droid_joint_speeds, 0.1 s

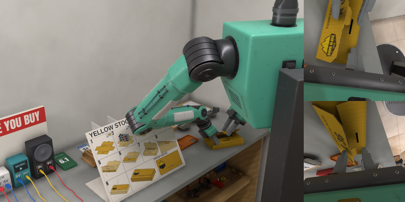R joints 9 -9 -2 90 22 -96 -92, 526 -68 76, 1 51 -86, -99 -12 -8, 34. L joints 35 26 -73 88 60 -49 -30, 493 -5 42, 4 -54 -84, -99 -14 4, 0. Torso joints 895. Base. Camera -931 629 926, 90 -19 -40, -21 -98 -1

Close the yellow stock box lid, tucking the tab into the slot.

[-0.16, 0.02, -0.01, 0.03, 0.05, 0.27, -0.15, 0.69, 0.00, 0.00, 0.00, -0.01, 0.00, 0.00, 0.00, 1.00, 0.000, 0.000, 0.000, 0.00]
